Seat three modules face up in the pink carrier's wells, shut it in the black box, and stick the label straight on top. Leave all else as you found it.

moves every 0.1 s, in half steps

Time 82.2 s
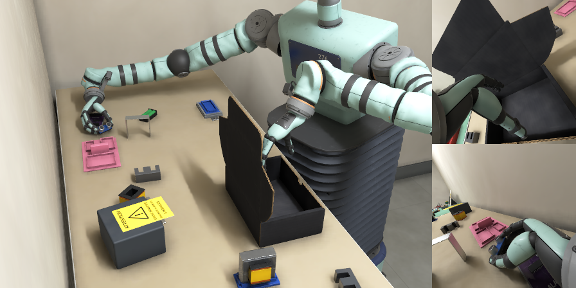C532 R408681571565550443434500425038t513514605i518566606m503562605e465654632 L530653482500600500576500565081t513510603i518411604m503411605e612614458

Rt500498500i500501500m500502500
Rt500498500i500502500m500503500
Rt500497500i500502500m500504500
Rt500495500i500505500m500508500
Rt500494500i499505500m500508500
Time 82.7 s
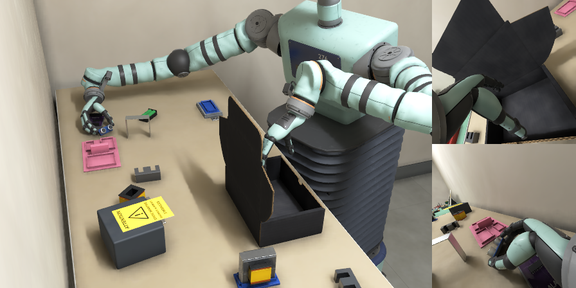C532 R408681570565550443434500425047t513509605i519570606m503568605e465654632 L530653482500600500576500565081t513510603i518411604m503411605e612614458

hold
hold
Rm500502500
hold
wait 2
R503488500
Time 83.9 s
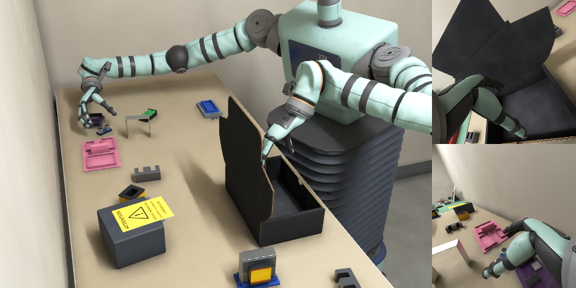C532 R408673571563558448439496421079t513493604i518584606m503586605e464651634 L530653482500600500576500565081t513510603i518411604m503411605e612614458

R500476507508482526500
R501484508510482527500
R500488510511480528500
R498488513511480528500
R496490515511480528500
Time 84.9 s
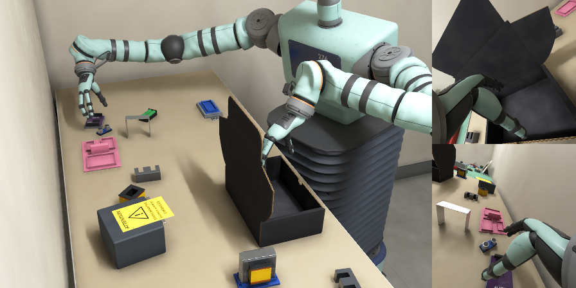C532 R404670579535592482477490403081t513492604i518587605m503587605e460641632 L530653482500600500576500565081t513510603i518411604m503411605e612614458

R494494515510480527500
R492494514510480527500
R493492512508480529500
R493492512510480530500
R494494511510482527500
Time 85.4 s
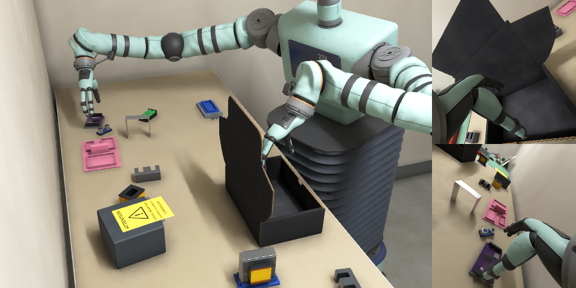C532 R400670583511599496498496400081t513492604i518587605m503587605e460640633 L530653482500600500576500565081t513510603i518411604m503411605e612614458

R496494509508484523500
R498494506505488516500
R499494504504492511500
hold
hold
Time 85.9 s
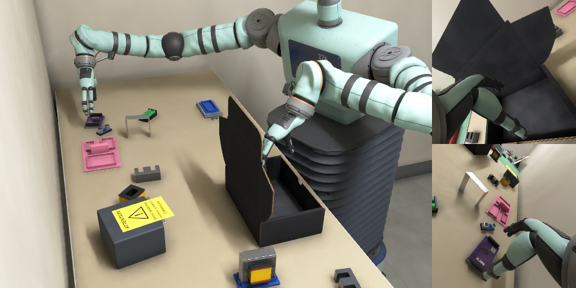C532 R398669585500600500506500400081t513492604i518587605m503587605e460639634 L530653482500600500576500565081t513510603i518411604m503411605e612614458

hold
R504512501
R506528499
R506540499
R504544501
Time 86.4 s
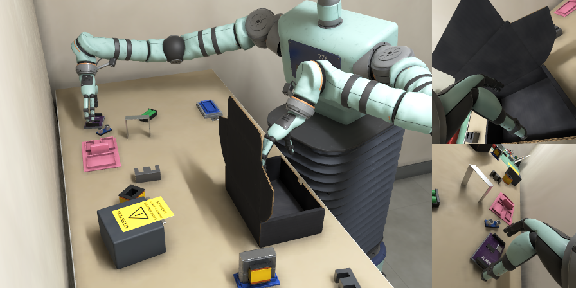C532 R399677585501600500506500400081t513492604i518587605m503587605e461642634 L530653482500600500576500565081t513510603i518411604m503411605e612614458

R504534501
R503514500
R504504501
R504498501
hold
Rt500506501i500497500m500497500
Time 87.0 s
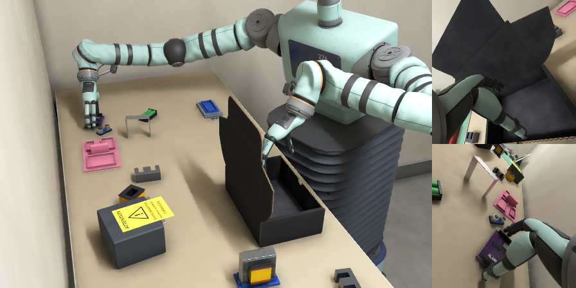C532 R399681585501600500506500400081t513492604i518587605m503587605e462645634 L530653482500600500576500565081t513510603i518411604m503411605e612614458

Rt500508501i500492500m500491500
Ri500490500m500494500
Rt500505500i500495500m500495500
Rm500499500
Rt500507501i500496501m500497500
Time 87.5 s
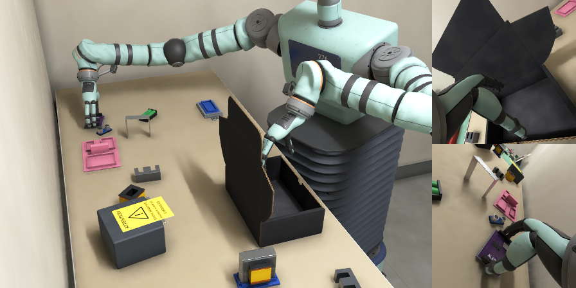C532 R399681585500600500506500400068t513499604i518579605m503580605e462645634 L530653482500600500576500565081t513510603i518411604m503411605e612614458

Rt500514501i500490501m500495500
Rt500520501i500486501m500493500
hold
Rt501519500i499486500m500493500
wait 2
R503488500
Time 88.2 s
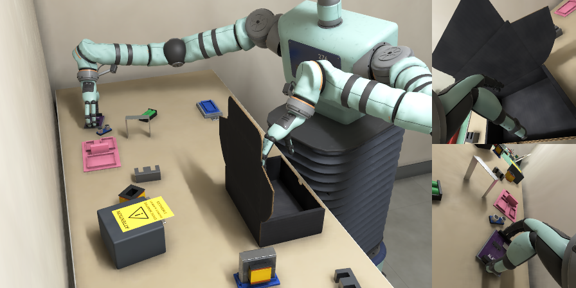C532 R399681585501600500506500400064t513501605i517577606m503578605e462645634 L530653482500600500576500565081t513510603i518411604m503411605e612614458

R504478498500500503500
R508466486500506503500
R512456471500514500500
R516454455500522500500
R519460442500530500500
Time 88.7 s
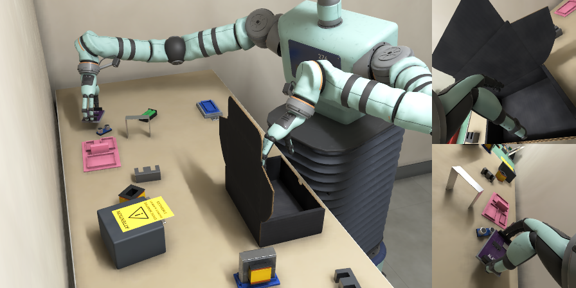C532 R401671577499600501493501400064t513501605i517577606m503578605e462643635 L530653482500600500576500565081t513510603i518411604m503411605e612614458

R518466436498536499500
R516468432497536500500
R515474434499536502500
R513478435499538502500
R511482436500538500500
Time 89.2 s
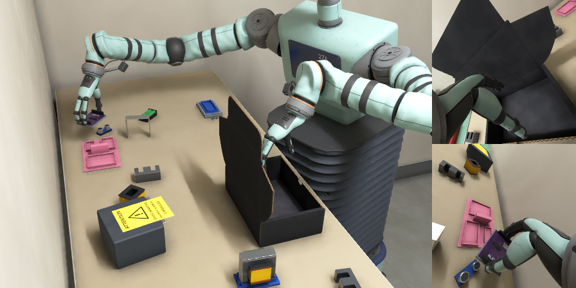C532 R404665558499600501459500409064t513501605i517577606m503578605e461643631 L530653482501600500576500565081t513510603i518411604m503411605e612614458

R512484434498536499500
R513490432497536500500
R516494432499538502500
R517500433500538500500
R519504434500536500500
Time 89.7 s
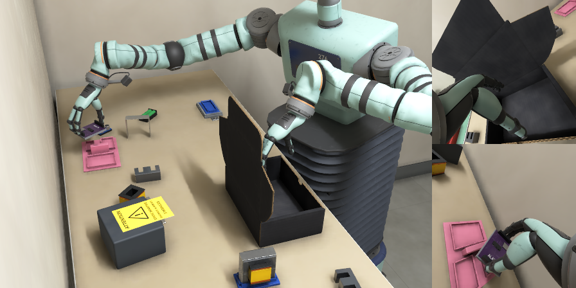C532 R408665540500600500430501429064t513501605i517577606m503578605e460642619 L530653482500600500576500565081t513510603i518411604m503411605e612614458

R521508438499536502500
R523510442499538502500
R525510454500538500500
R525512466500536500500
R523512482500534500500
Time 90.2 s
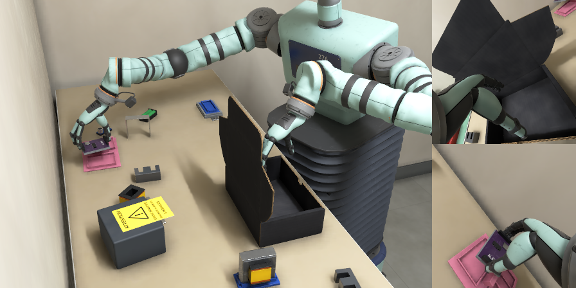C532 R413669527500600501410500457064t513501605i517577606m503578605e463643604 L530653482500600500576500565081t513510603i518411604m503411605e612614458

R520508497499532502500
R515504506499524502500
R510502510500516500500
hold
hold
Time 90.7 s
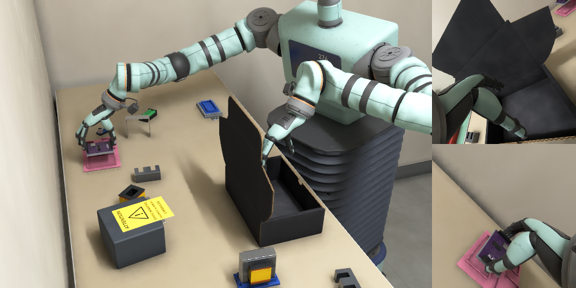C532 R416670527500600500404500472064t513501605i517577606m503578605e464645602 L530653482500600500576500565081t513510603i518411604m503411605e612614458

hold
hold
hold
R502498504
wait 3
R502506501
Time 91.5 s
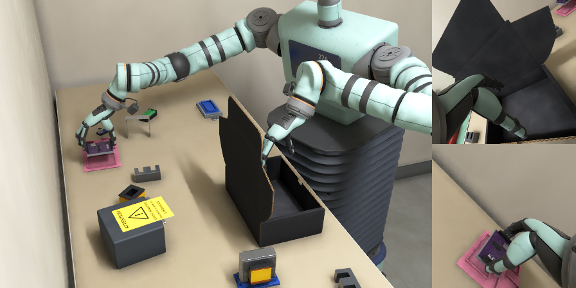C532 R416671527500600500404500472064t513501605i517577606m503578605e464645602 L530653482500600500576500565081t513510603i518411604m503411605e612614458

R502518501498502499500
R502528501
R503532502498502499500
R503524502
R502516501
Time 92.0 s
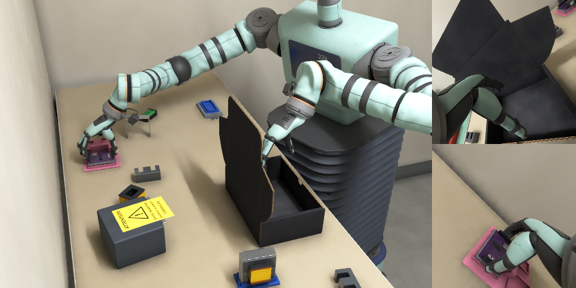C532 R416678527501600500404501474064t513501605i517577606m503578605e465648603 L530653482500600500576500565081t513510603i518411604m503411605e612614458

R502508501
R503502502
hold
hold
hold
Rt500510500i500493500m500497500
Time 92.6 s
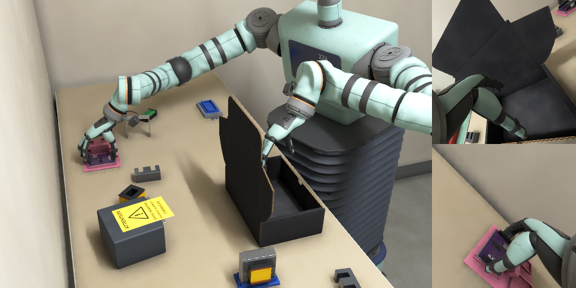C532 R416680527501600499404501474064t513501605i517577606m503578605e465649603 L530653482500600500576500565081t513510603i518411604m503411605e612614458

Rt500501500i500500501m500499500
Rt500499500i500501500m500501500
Rt500499500i500502500m500502500
Rt500498501i500502500m500502500
Rt500498500i500503500m500503500
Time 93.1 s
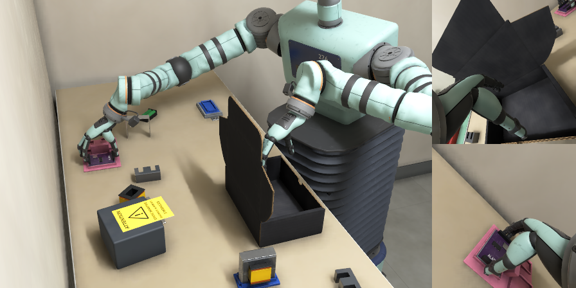C532 R416680527501600499404501474070t513498605i518580606m503580605e465649603 L530653482500600500576500565081t513510603i518411604m503411605e612614458

Rt500497500m500503500
Ri500503500m500504500
hold
Rt500498500i500502500
hold
R502494501
R502482501
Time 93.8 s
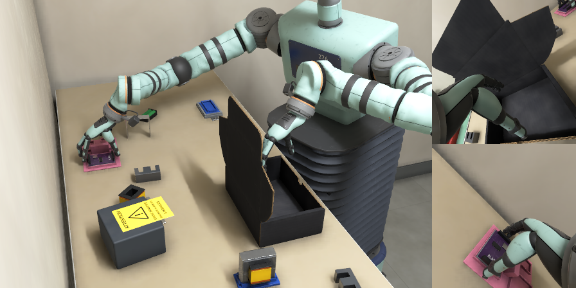C532 R416679527501600500404501474078t513494605i518585606m503584605e465649603 L530653482500600500576500565081t513510603i518411604m503411605e612614458

R502468501
R502460501
R502462504
R502472504
R502486501
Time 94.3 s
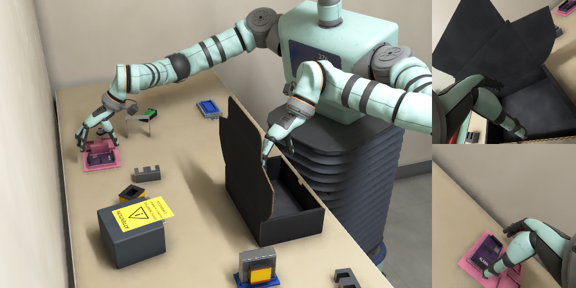C532 R416671527501600499404500474078t513494605i518585606m503584605e464646602 L530653482500600500576500565081t513510603i518411604m503411605e612614458

hold
hold
hold
R503488502 L502490504
R503470502499500502500e514486491 L502474504499500502500e504470505
R502454504e529476482 L503456502e509446512
